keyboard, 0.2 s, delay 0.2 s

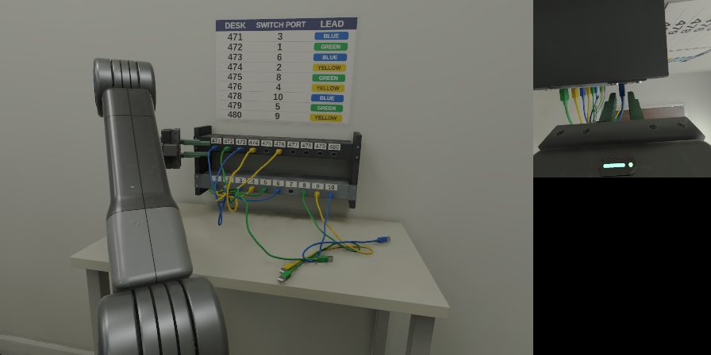R -171 131 941, 99 0 16, 0 -100 0, 20. Base. Camera 1144, 1 22 98, 100 -3 0

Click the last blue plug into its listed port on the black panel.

> a7 r19 s26 i2 e1 j11
